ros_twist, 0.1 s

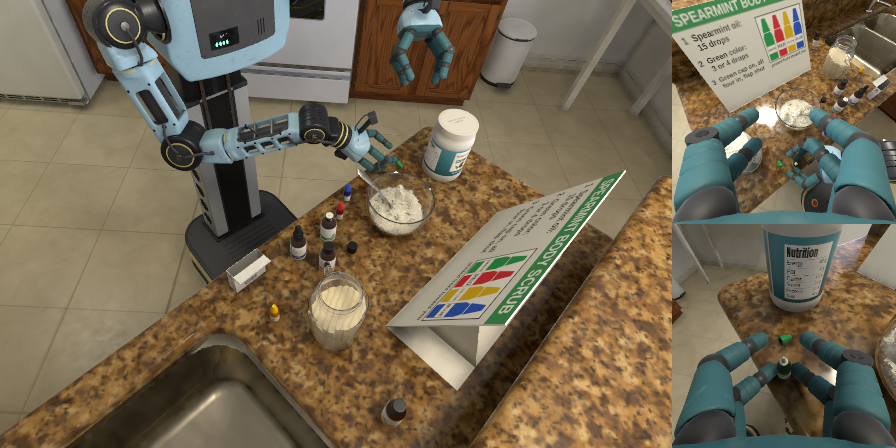R 456 183 950, 42 73 -54, 87 -50 0, 32, tips 19 -24 131, 19 24 131, -19 14 128, -19 -14 128. L 491 200 1193, 66 -39 -64, -50 -87 0, 52, tips 19 34 131, 19 -34 131, -19 -33 131, -19 33 131. Base. Camera 927 -445 1681, -42 43 -80, 64 76 7

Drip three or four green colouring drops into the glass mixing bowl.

right_twist: {linear: {x: -0.010, y: -0.028, z: 0.171}, angular: {x: -0.07, y: -0.26, z: 0.00}}
right_gripper: {position: 0.032}
right_thumb: {thumb_x: 0.000, thumb_y: 0.000, thumb_z: 0.000}
right_index: {index_x: 0.000, index_y: 0.000, index_z: 0.000}
right_middle: {middle_x: 0.000, middle_y: 0.000, middle_z: 0.000}
right_ring: {ring_x: 0.000, ring_y: 0.000, ring_z: 0.000}
left_twist: {linear: {x: 0.000, y: 0.000, z: 0.000}, angular: {x: 0.00, y: 0.00, z: 0.00}}
left_gripper: {position: 0.052}
left_thumb: {thumb_x: 0.000, thumb_y: 0.000, thumb_z: 0.000}
left_index: {index_x: 0.000, index_y: 0.000, index_z: 0.000}
left_middle: {middle_x: 0.000, middle_y: 0.000, middle_z: 0.000}
left_ring: {ring_x: 0.000, ring_y: 0.000, ring_z: 0.000}
cmd_vel: {linear: {x: 0.000, y: 0.000}, angular: {z: 0.00}}
